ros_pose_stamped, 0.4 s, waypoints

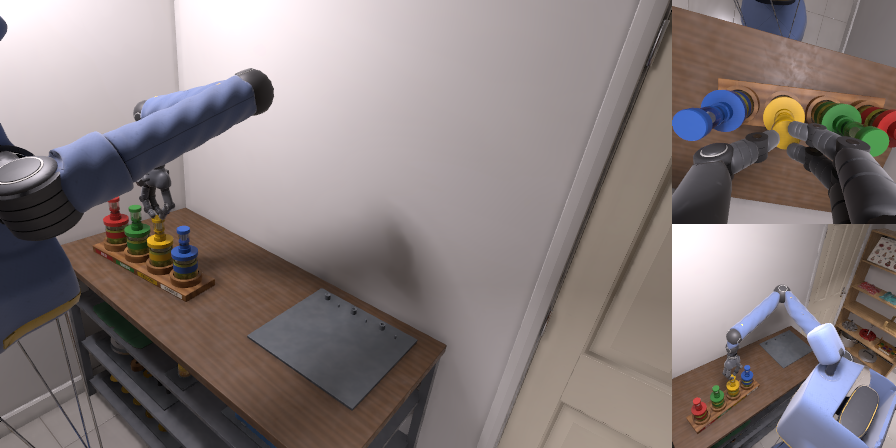R 619 83 260, 0 3 -100, 1 100 3, 9, tips 0 -17 175, 15 14 175, -15 15 175. Base. Camera -345 -1066 951, 82 38 -44, 46 -88 10
pose: {position: {x: 0.6186, y: 0.0834, z: 0.2600}, orientation: {x: -0.004, y: -1.000, z: -0.017, w: 0.001}}
gripper: {position: 0.0092}
thumb: {thumb_x: 0.0000, thumb_y: -0.0173, thumb_z: 0.1750}
index: {index_x: 0.0152, index_y: 0.0141, index_z: 0.1754}
middle: {middle_x: -0.0152, middle_y: 0.0147, middle_z: 0.1755}
base: {forward: 0.0000, left: 0.0000, turn_left: 0.000}

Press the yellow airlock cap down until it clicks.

pose: {position: {x: 0.6180, y: 0.0834, z: 0.2791}, orientation: {x: -0.003, y: -1.000, z: -0.015, w: 0.000}}
gripper: {position: 0.0419}
thumb: {thumb_x: 0.0000, thumb_y: -0.0360, thumb_z: 0.1767}
index: {index_x: 0.0152, index_y: 0.0353, index_z: 0.1782}
middle: {middle_x: -0.0152, middle_y: 0.0349, middle_z: 0.1782}
